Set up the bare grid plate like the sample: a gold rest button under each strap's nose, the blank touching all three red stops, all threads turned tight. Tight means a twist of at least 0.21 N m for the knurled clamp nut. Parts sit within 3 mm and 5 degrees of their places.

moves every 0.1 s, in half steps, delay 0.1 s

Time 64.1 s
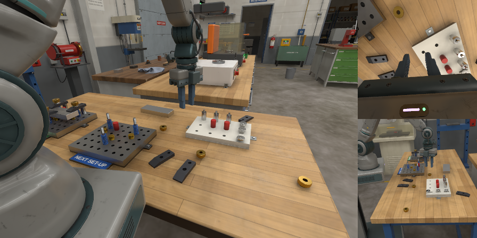C525 R512556393500600500574500568033e484439335

R630530498
R618540496
R589546498
R553544499
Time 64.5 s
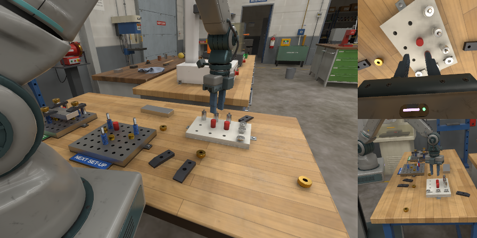C525 R537563393499600500574500568033e498450338

R522528500
hold
hold
hold
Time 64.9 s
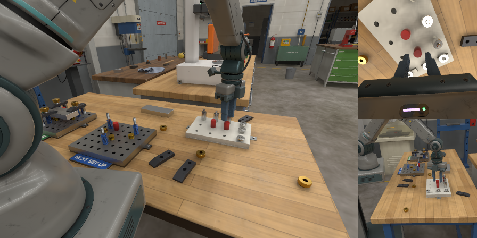C525 R542568392500600500574500568033e500452339

hold
hold
R501516502
R501530502
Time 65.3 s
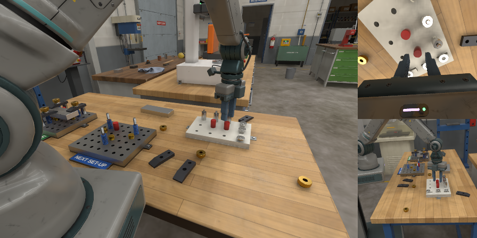C525 R542568393500600501574500568033e500453339

R501538502
R502532499
R502520499
hold
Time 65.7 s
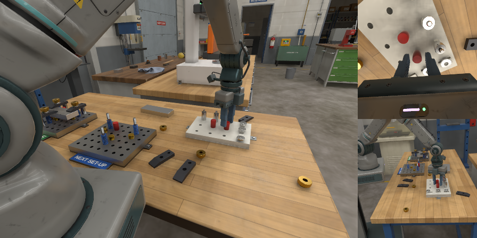C525 R542575393500600501574500568033e502456341

hold
R497500499500500500467
hold
R500500500
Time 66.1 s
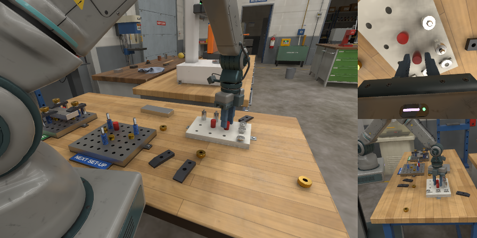C525 R542575393500600501574500568019e502456341

hold
R500496500
R500482500
R500462500
R498438501
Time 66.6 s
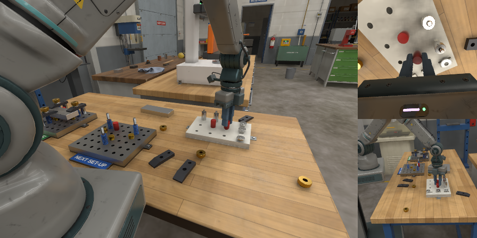C525 R542572393500600500574500568019e501455340

R491422499
R463418499
R433424498
R405438497
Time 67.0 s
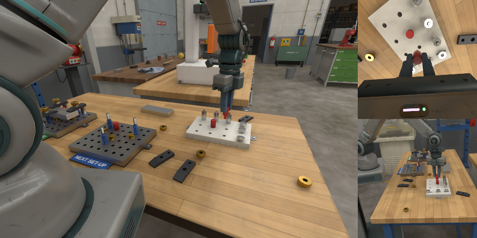C525 R535557393500600501574499568019e494445335

R393452495498500501500
R387466496
R385472496
R383478495
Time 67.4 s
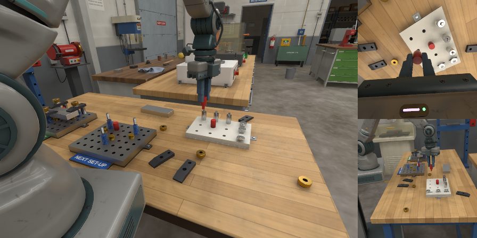C525 R514549391500600500574500568019e480435331

R383482495
R383486495
R383488497
R383492495
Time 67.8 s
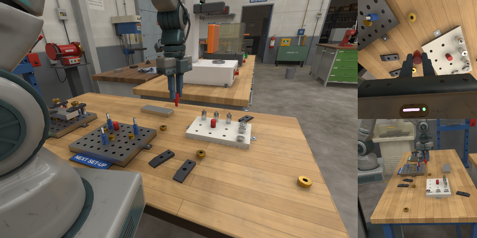C525 R490546390500600500574500568019e468430327

R383496495
R383500495
R383504497
R385514496
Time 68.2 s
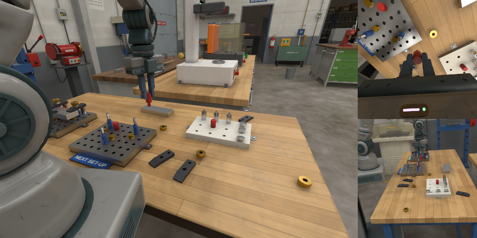C525 R467546389500600500574500568019e459427325

R396530496
R433564498
R471592498
R496594501
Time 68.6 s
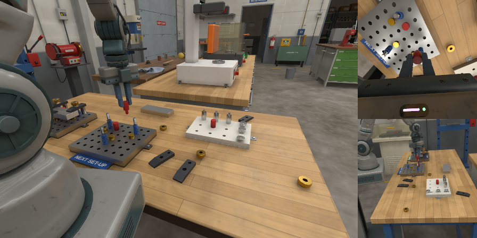C525 R452557388500600500574500568019e456430333

R501574502
R500540500
hold
hold
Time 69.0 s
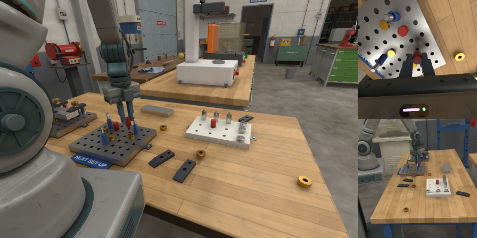C525 R452567389500600500574500568019e458434341

hold
hold
R502508499
R501514497
R501518497
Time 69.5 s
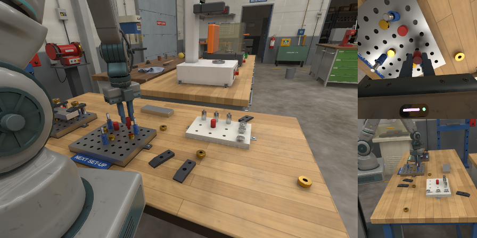C525 R453568388500600500574500568019e458435342

R500514500
R500512500
R500510500
R500508500
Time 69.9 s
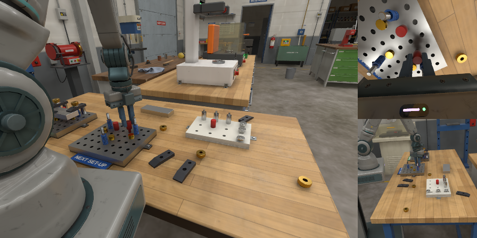C525 R453571388500600500574500568019e458436344

hold
hold
R500498500
hold
R500502500
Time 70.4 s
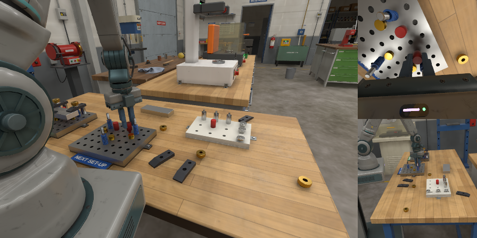C525 R453571388500600500574500568019e458437344

R500508500
R500512500
R500512500
R500510500500500500510
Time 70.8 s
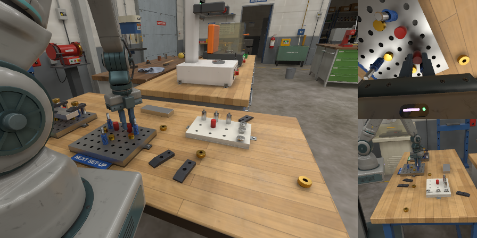C525 R452573388500600500574500568019e458438346

hold
hold
hold
R500490500
R500474500
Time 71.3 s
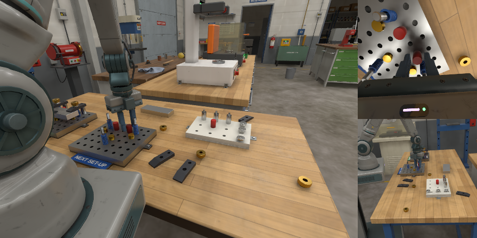C525 R452574388500600500574500568029e458438346

R504448499502502499500
R510422498502508499500
R536420504500518500500
R578442509498528501500
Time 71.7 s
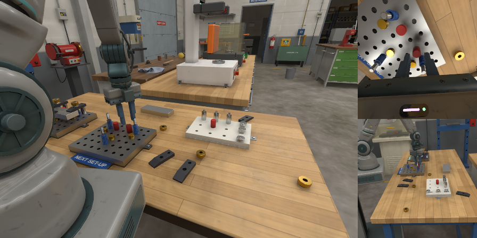C525 R454562388500600501576499565029e458431335

R614470513498536501503
R626486512500540500500
R626494512500542500504
R627500514500542500500
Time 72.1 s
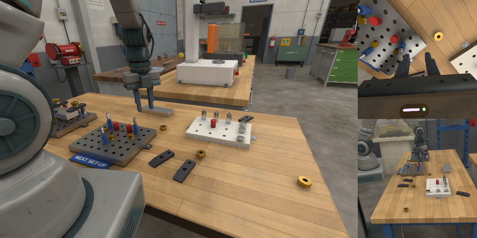C525 R475556391500600500590500544033e465432334

R629504513500544500500
R627508514500544500500
R625512513500544500500
R625516515502542499500
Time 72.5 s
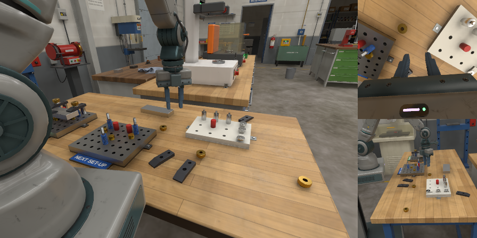C525 R500557394499600500599501515033e476437338

R622524512501540497500
R615532510499538498500
R593538510500534500500
R563540508502524499500
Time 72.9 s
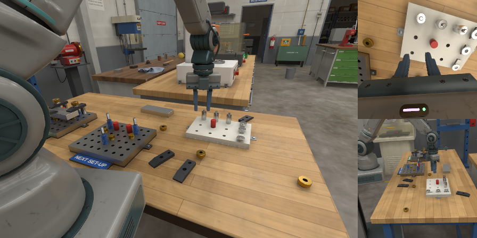C525 R524563396500600499599500488033e487447344

R531532503502514499500
hold
R503504501
R500498500499500498500
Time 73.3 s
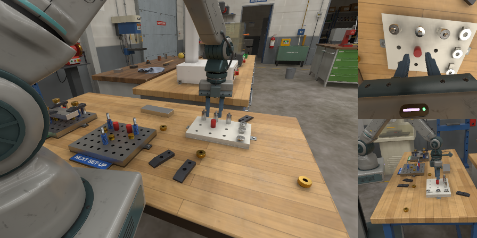C525 R530568397499600500598501479033e489450346

hold
hold
R500516500
R500530500
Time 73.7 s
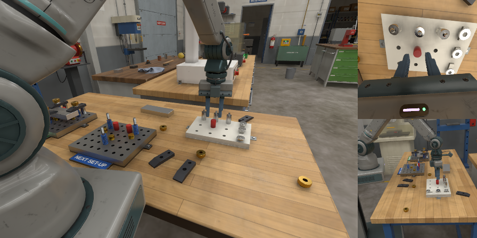C525 R530568397500600500598500479033e489450346

R500538500
R500532500
R500520500
hold
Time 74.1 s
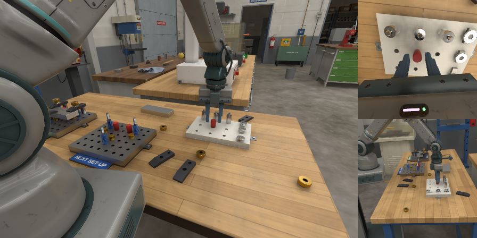C525 R530575397500600500598500479033e491454349

hold
R500500500500500500467
R500500500
hold
